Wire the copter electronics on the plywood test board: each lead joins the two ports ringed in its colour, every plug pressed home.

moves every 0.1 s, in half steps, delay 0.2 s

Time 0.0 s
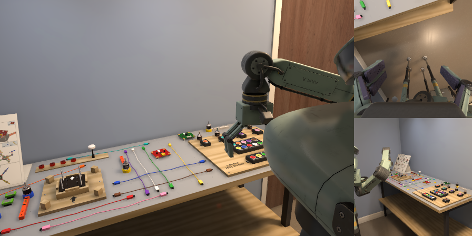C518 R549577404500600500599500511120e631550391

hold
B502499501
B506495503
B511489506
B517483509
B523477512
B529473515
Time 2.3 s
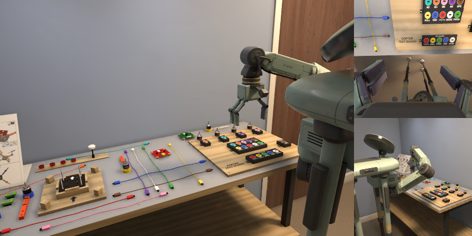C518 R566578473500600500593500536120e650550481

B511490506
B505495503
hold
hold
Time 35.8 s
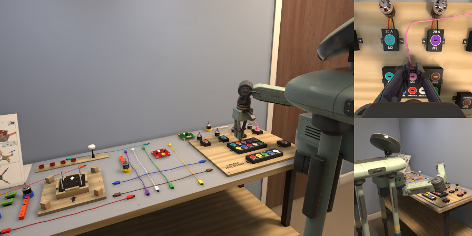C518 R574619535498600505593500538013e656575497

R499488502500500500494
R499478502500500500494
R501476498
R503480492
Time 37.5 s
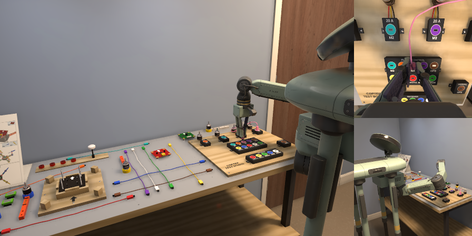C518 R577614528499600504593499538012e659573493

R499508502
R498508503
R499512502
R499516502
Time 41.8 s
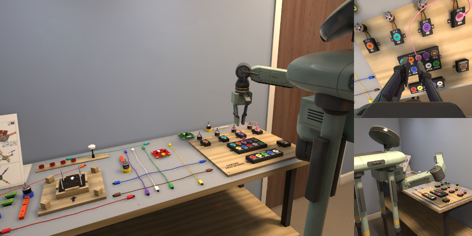C518 R569597528498600504600502492019e652552495

R440492504499602504500e448488521
R440492504497602505500e446504527
R442492505497600505500e448496521
R440492504499600504500e446498520
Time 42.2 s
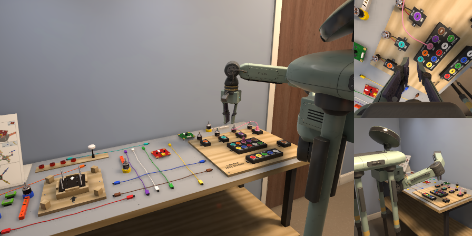C518 R557595529499600504569504428019e641549499

R438490503499604504500e443496518
R441492502498602503500e445496514
R442492505498602503500e444502516
R440492504498604503500e442496512
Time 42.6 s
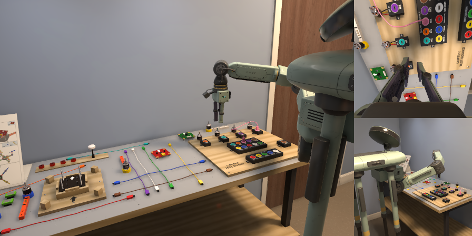C518 R543593530499600503496503400019e629548503

R440492504499602504500e443490506
R440490504499602504500e440498508
R440490504498602503500e439498506
R442492505498600503500e438488500
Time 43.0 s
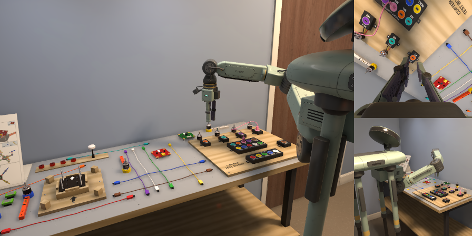C518 R531591531499600503430501428019e617547505

R442492505499602502500e440498501
R438490503499604502500e435504501
R440494504499600502500
R440492504499600502500
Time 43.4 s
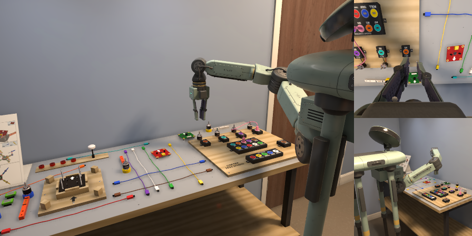C518 R520589531499600502401499484019e603547505

R440490504501602503500
R443492503499600502500
R445492504499598502500
R446492503499592502500
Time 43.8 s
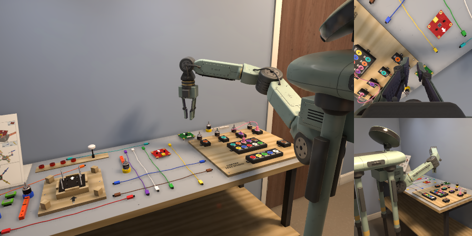C518 R507588532499600501415499553019e590544502

R457494503500572500500
R472496503500548500500
R487498501502524501500
hold
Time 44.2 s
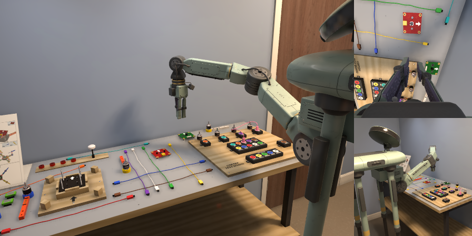C518 R498586533500600500458500591019e579544499

hold
hold
hold
B502504500
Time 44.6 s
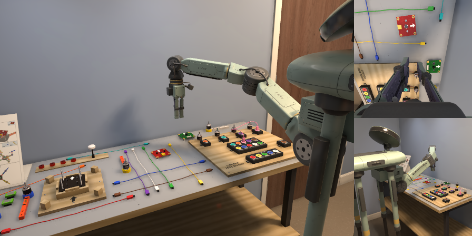C518 R496586533499600501464499593019e579544499

B505511500
B509519500
B513527500
B516533500
B518537500
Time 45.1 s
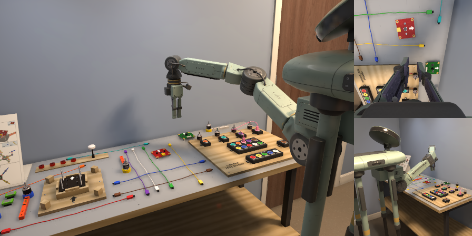C518 R491586533499600501464498593019e571544499

B519539500
B519540500
B518539499
B517536499
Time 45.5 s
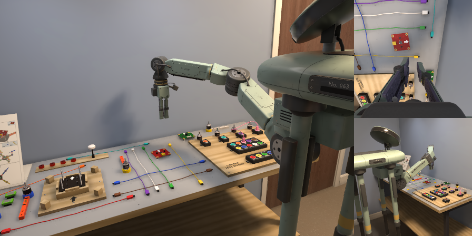C518 R473586534499600501464499593019e553544500

B516532500
B513526500
B509520500
B505512500
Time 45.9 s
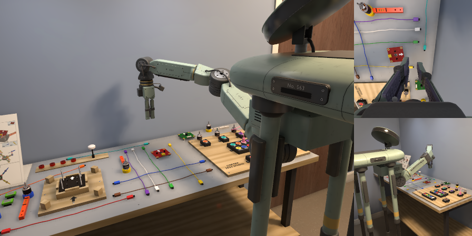C518 R457586535499600501464499593019e538544501

hold
hold
hold
hold
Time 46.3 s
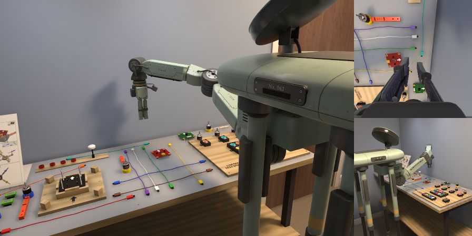C518 R453586536499600501464499593019e535544501

hold
hold
hold
R497518505
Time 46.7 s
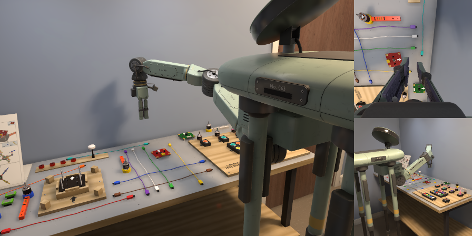C518 R453586536499600501464499593019e535544501

R491540513
R483576522
R476602532498500499500
R474614536
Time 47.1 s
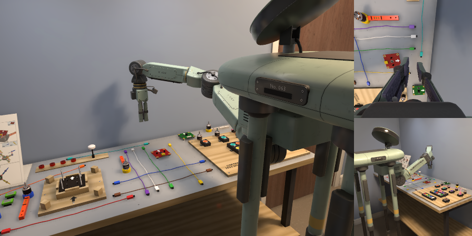C518 R451594538499600501464499593019e534548503

R477610535
R481586526
R488556518500500500500
R493526510
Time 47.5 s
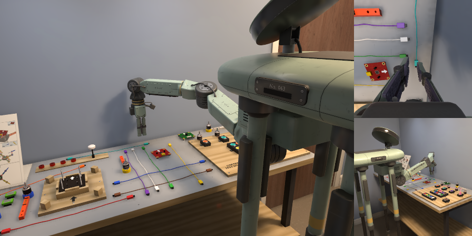C518 R447616545500600500464500593019e527560505

hold
R500502500
hold
hold
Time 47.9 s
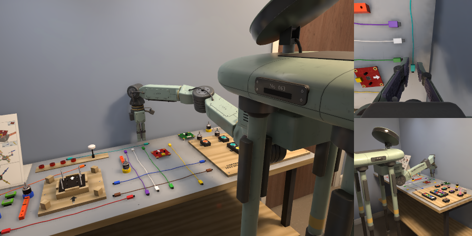C518 R446619546500600500464500593019e526562505

hold
R507516504
R514534507
R516540508500502500500
R509532504
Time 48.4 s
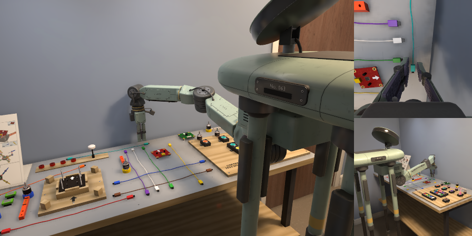C518 R447623547500600500464500593019e528563506

R503522499
R503514499
R502506501
hold
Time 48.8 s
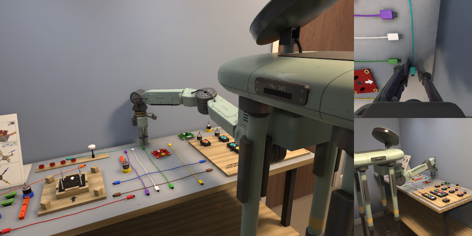C518 R448628547500600500465500594019e530565507

R498500499500500500491
hold
hold
hold
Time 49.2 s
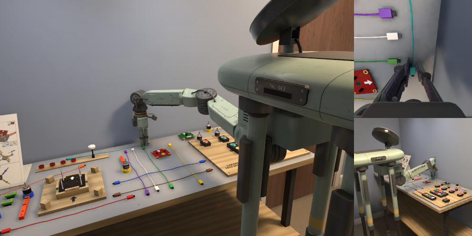C518 R448628547500600500465500594013e530565507

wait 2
R500484500
R500464500500498500500
R500430500502492504500
R499402502507484507500
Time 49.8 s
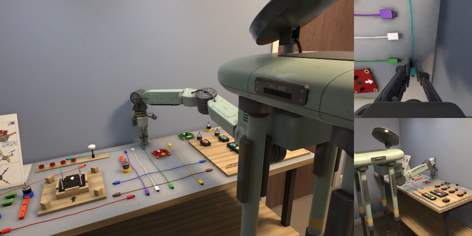C518 R448625547500600500465500594013e529564507

R501374503516470513500
R497362501523456515500e548438493
R499352502531448518500e554456502
R497352501535444516500e550474504
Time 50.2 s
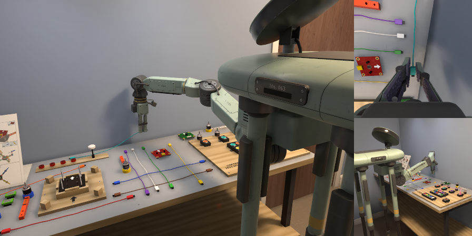C518 R448597547489599512443484581013e536552505

R499352502539440513500e543480504
R501350498542436508500e536482500
R503352495547432505500e527484499
R504352491552428498500e522482495
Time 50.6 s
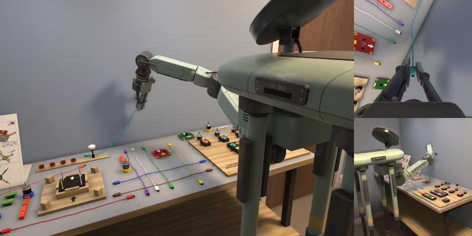C518 R448570547474592528421462548013e545547506

R507350490557428494500e514480493
R508356488559430491500e510480492
R512380482557430482500e510482492
R516406472558430473500e514488497
